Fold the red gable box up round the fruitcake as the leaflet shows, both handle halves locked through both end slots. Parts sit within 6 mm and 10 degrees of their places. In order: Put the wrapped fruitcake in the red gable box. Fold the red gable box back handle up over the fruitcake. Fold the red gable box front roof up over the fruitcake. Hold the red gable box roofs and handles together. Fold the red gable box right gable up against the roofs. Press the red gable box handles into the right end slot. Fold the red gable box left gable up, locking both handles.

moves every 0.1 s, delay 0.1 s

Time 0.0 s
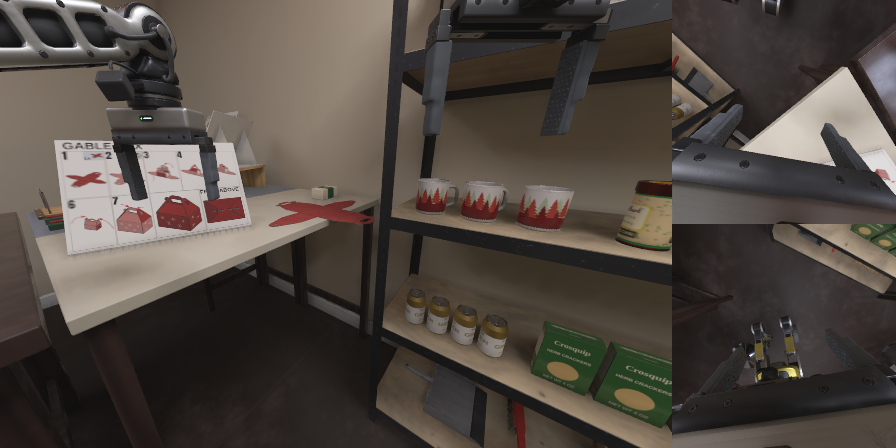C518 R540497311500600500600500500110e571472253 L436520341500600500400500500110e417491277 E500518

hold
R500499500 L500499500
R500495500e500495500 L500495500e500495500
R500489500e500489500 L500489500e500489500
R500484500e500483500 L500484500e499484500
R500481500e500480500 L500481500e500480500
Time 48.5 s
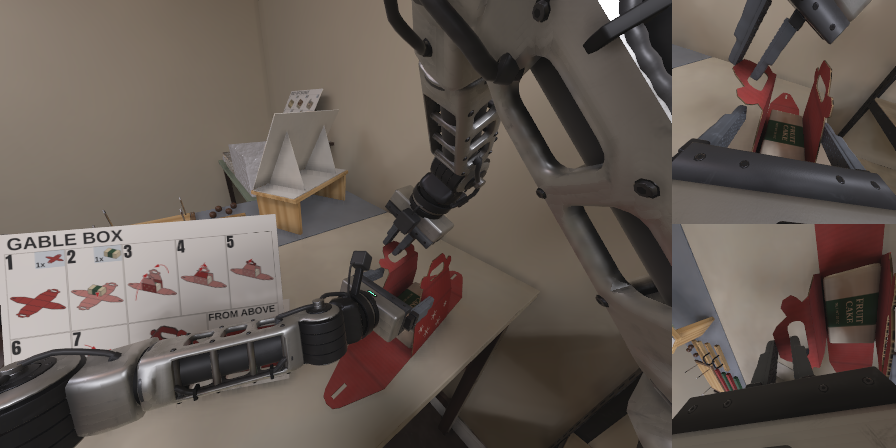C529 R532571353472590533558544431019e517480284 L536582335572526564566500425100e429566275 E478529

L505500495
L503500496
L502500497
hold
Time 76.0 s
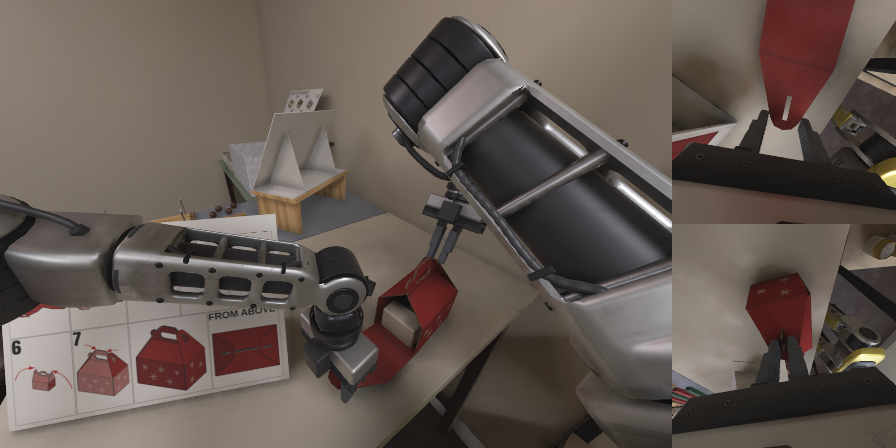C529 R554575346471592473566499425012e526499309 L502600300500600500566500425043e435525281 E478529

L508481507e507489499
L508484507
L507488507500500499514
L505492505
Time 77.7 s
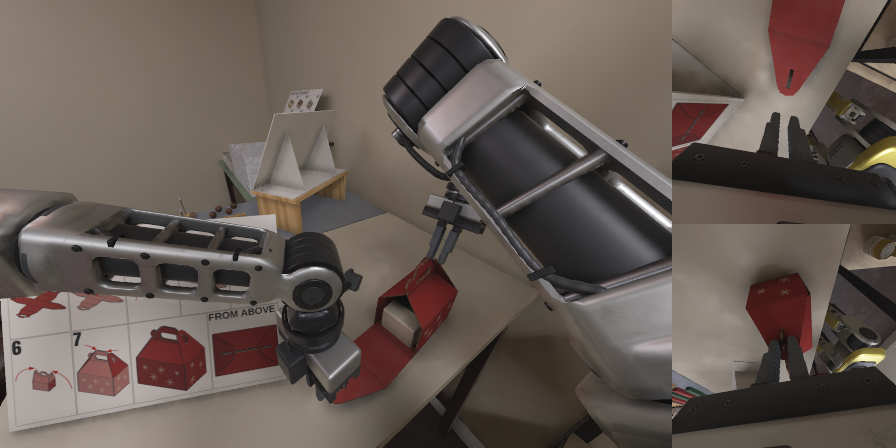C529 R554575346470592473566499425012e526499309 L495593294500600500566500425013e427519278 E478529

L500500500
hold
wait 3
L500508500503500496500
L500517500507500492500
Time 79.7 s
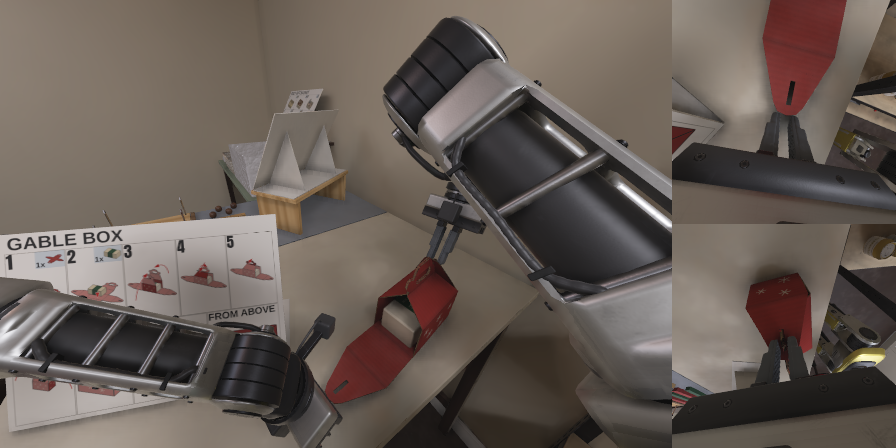C529 R554575345470592473566499425012e526499309 L497611295528593525566500425013e415533275 E478529

L503499504
L503495503
L502490503501500499500
L503484503
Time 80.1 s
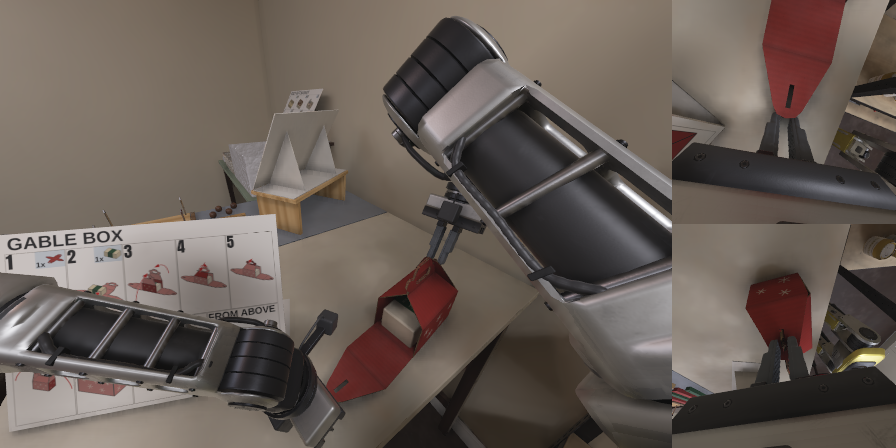C529 R554575346471592473566499425012e526499309 L498609296528593525566500425013e416532276 E478529

L503479504502500498500
L506475506502500498500
L508474507502500498500
L511473510502500498500e505483500
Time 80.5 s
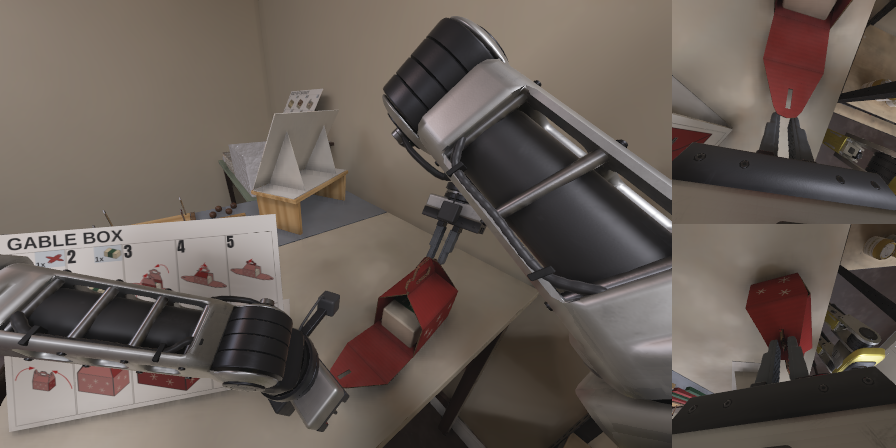C529 R554575346471592473566499425012e526499309 L500600298531591527566500425013e415528275 E478529

L513473512502500498500
L516473514502500498500
L518474516501500498500
L521476518
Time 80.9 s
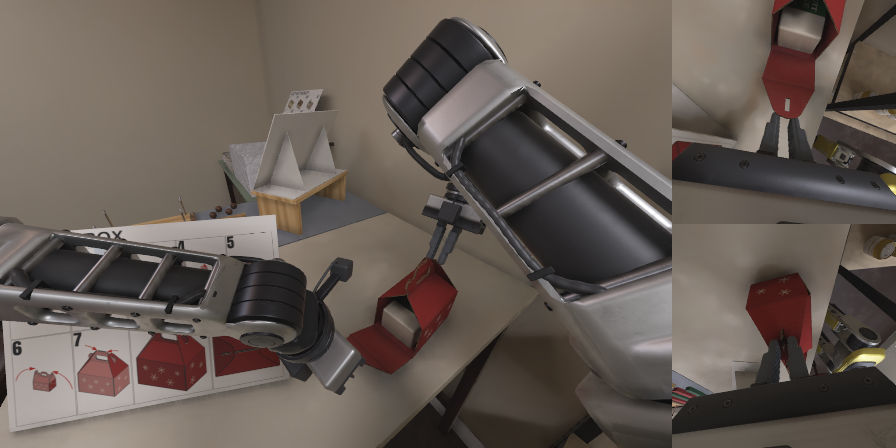C529 R554575346471592473566499425012e526499309 L506588304533590529566500425013e418522275 E478529

L523478520
L525479521
L526481522501500499500
L527485524503500496500
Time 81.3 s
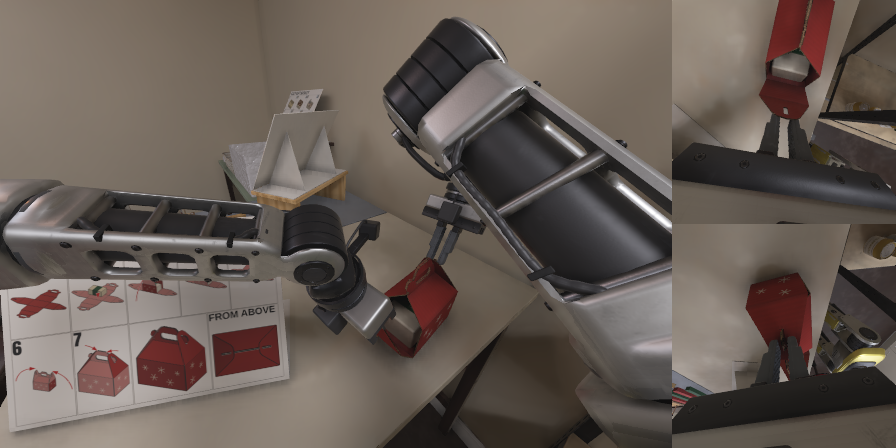C529 R554575345470592473566499425012e526499309 L516579312534589529566500425013e427519278 E478529

L527488524506500494500
L523491521507500493500e515500503
L520492517506500494500e511501502
L513495512504500496500e508503502
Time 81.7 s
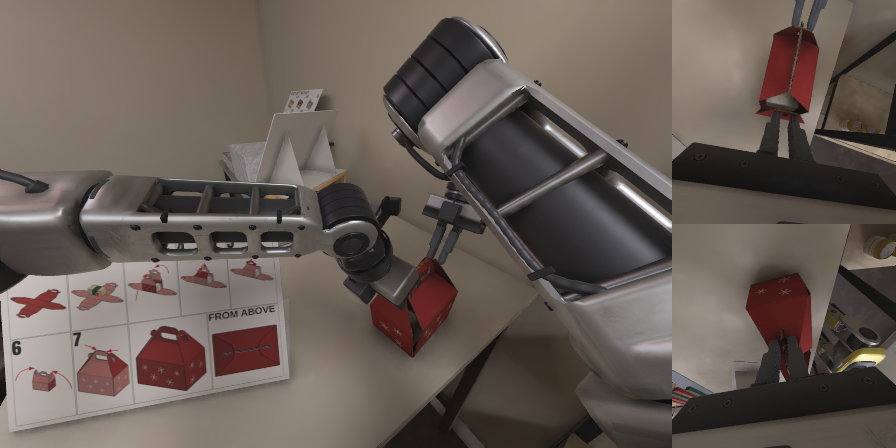C529 R554575346470592473566500425012e526499309 L527574322541584536566500425013e435519280 E478529

L508499507502500497500
L503500504
hold
hold
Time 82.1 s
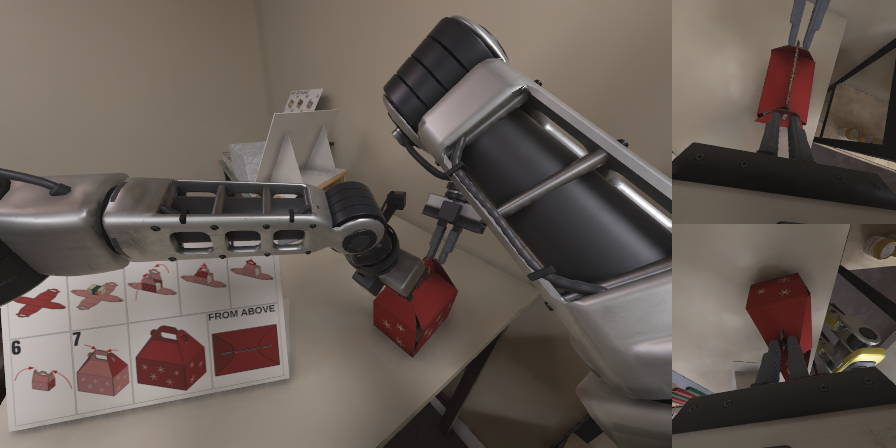C529 R554575346470592473566499425012e526499309 L530573325544582538566500425013e438520281 E478529

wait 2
L503500503
L507500506501500499500
L508500506
L506501505
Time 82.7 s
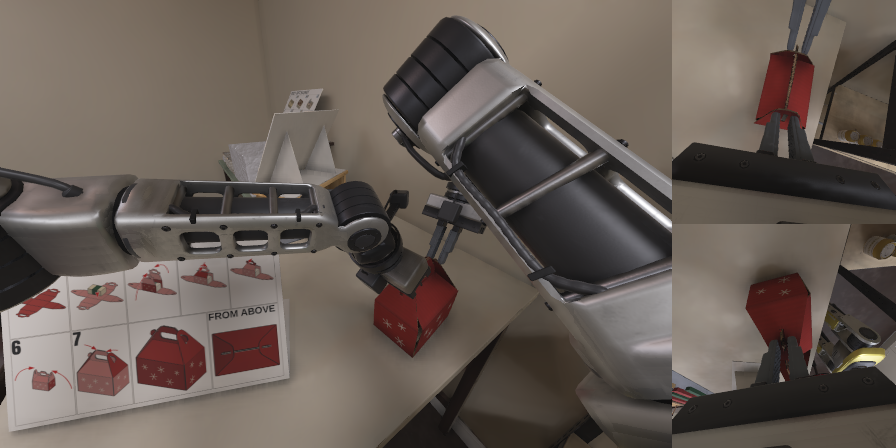C529 R554575345470592473566499425012e526499309 L532573326544581539566500425013e439521281 E478529

L507501506
L508502507
L507502506
L506502505
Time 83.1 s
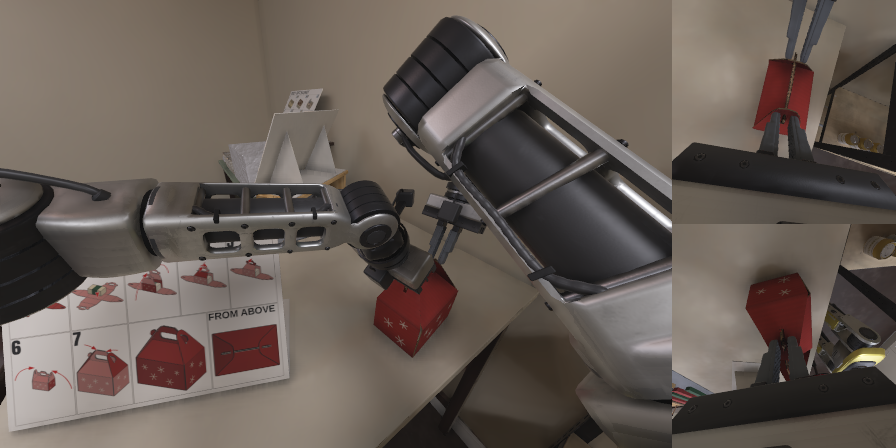C529 R554575345470592473566499425012e526499309 L535573329544581539566500425013e443522282 E478529

L505503505
L505503505
L504503504
L503502503
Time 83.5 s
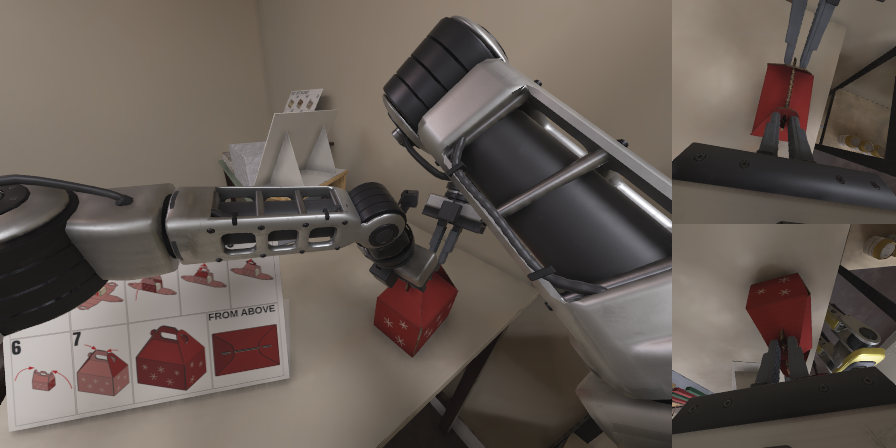C529 R554575346471592473566499425012e526499309 L537575331544581539566500425013e446524283 E478529

hold
hold
R507495507500500500510 L493496495501500499510
R514488515500500500540 L484489489501500499540
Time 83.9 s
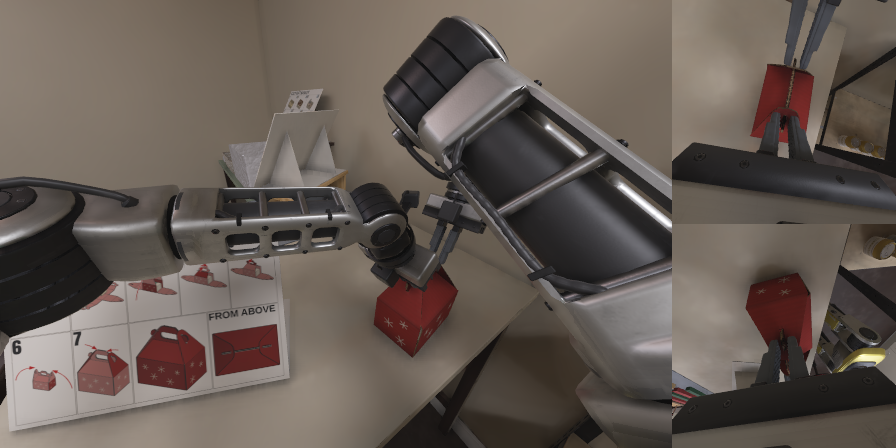C529 R554574346471592473566499425012e526499309 L537575331544581539566500425018e446524283 E478529

R517480520500500500540 L477480486500499500540e475483494
R516475523500500500540 L475474487500500500540e475480492
R512473522500500500533 L478473491500500500532
R508475518500500500518 L481475495499500500518
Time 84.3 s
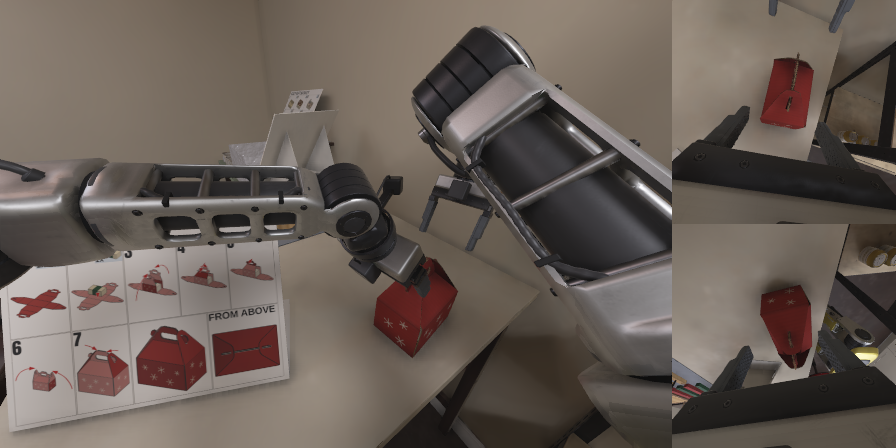C529 R561566355471592473566499425096e533500313 L527566326545580540566500425095e436518280 E478529

R504480513 L486479497
R502486509 L491485498
R501493505 L496493500
hold
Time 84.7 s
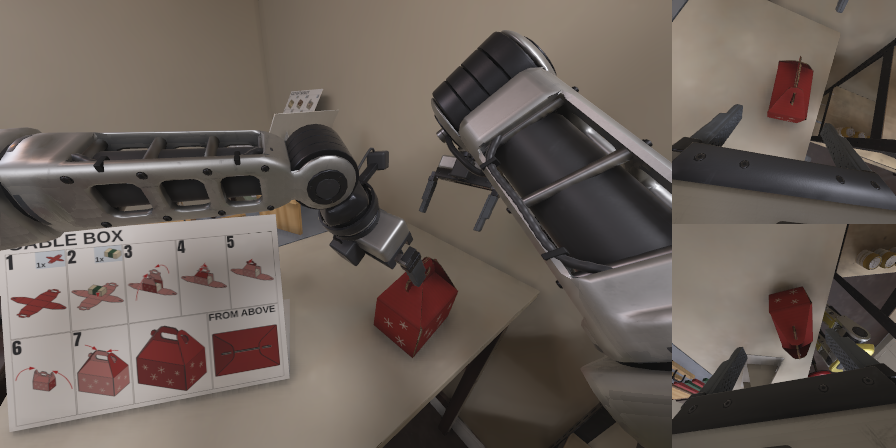C529 R563558360471592473566499425109e539500314 L522558324545580539566500425110e430514278 E478529

R500500500 L500500500
hold
hold
hold
hold
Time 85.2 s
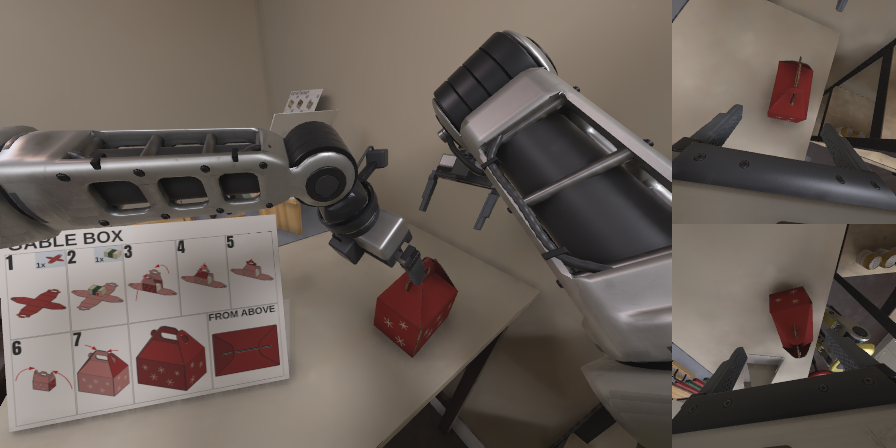C529 R563557360471592473566499425109e540500314 L522558324545580539566499425110e430514277 E478529

R500500499
hold
hold
hold
hold
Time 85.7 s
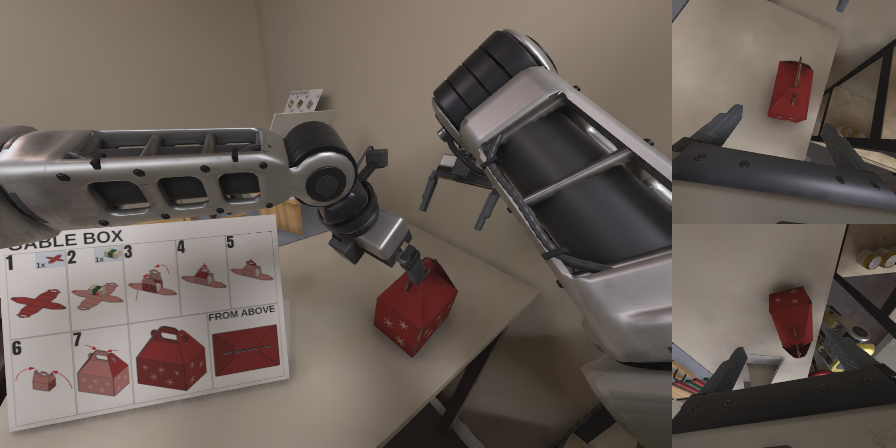C529 R563557360471592473566499425109e539500314 L522558324545580539566499425110e430514277 E478529

hold
hold
hold
hold
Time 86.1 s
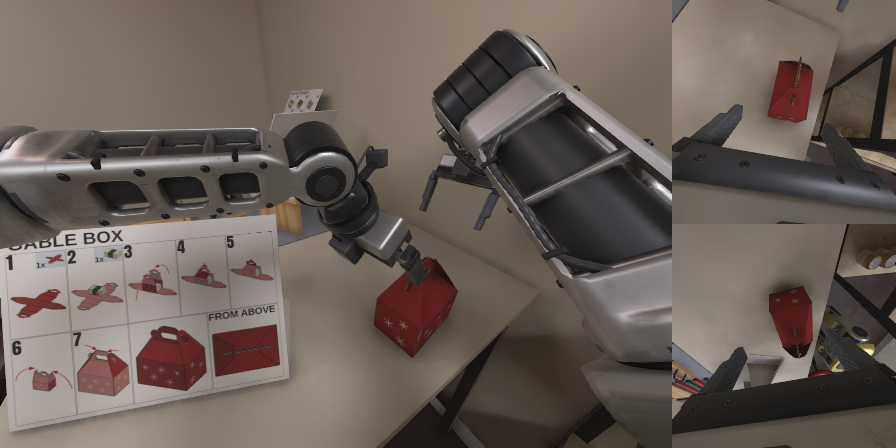C529 R563557360471592473566499425109e539500314 L522558324545580539566499425110e430514277 E478529

hold
hold
hold
hold
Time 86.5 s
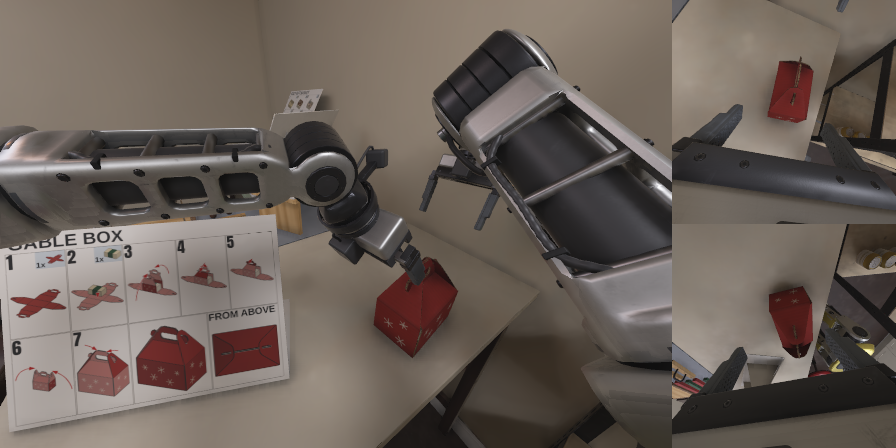C529 R563557360471592473566499425109e539500314 L522558324545580539566499425110e430514277 E478529

done
